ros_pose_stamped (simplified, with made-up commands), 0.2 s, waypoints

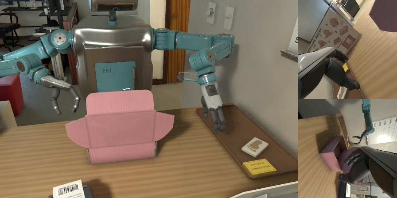R 469 -194 153, 58 11 -81, 5 98 17, 39, tips 15 20 124, 21 74 125, 4 74 125. L 599 318 138, -2 17 -99, -100 -4 1, 81, tips 15 1 124, 21 -95 125, 4 -95 125. Base. Camera 1239 -19 593, -87 15 -47, 16 99 1
right_pose: {position: {x: 0.4688, y: -0.1939, z: 0.1534}, orientation: {x: 0.052, y: 0.949, z: 0.075, w: 0.301}}
right_gripper: {position: 0.0392}
right_thumb: {thumb_x: 0.0152, thumb_y: 0.0197, thumb_z: 0.1240}
right_index: {index_x: 0.0211, index_y: 0.0738, index_z: 0.1251}
right_middle: {middle_x: 0.0044, middle_y: 0.0740, middle_z: 0.1249}
left_pose: {position: {x: 0.5993, y: 0.3180, z: 0.1380}, orientation: {x: -0.718, y: 0.690, z: 0.065, w: 0.055}}
left_gripper: {position: 0.0809}
left_thumb: {thumb_x: 0.0150, thumb_y: 0.0012, thumb_z: 0.1244}
left_index: {index_x: 0.0212, index_y: -0.0948, index_z: 0.1254}
left_middle: {middle_x: 0.0038, middle_y: -0.0946, middle_z: 0.1250}
base: {forward: 0.0000, left: 0.0000, turn_left: 0.000}

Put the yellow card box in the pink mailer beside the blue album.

right_pose: {position: {x: 0.4688, y: -0.1938, z: 0.1533}, orientation: {x: 0.052, y: 0.949, z: 0.075, w: 0.301}}
right_gripper: {position: 0.0397}
right_thumb: {thumb_x: 0.0153, thumb_y: 0.0198, thumb_z: 0.1241}
right_index: {index_x: 0.0211, index_y: 0.0744, index_z: 0.1248}
right_middle: {middle_x: 0.0044, middle_y: 0.0741, middle_z: 0.1249}
left_pose: {position: {x: 0.6351, y: 0.3608, z: 0.1349}, orientation: {x: -0.724, y: 0.684, z: 0.063, w: 0.057}}
left_gripper: {position: 0.0810}
left_thumb: {thumb_x: 0.0150, thumb_y: 0.0011, thumb_z: 0.1244}
left_index: {index_x: 0.0212, index_y: -0.0950, index_z: 0.1254}
left_middle: {middle_x: 0.0038, middle_y: -0.0948, middle_z: 0.1250}
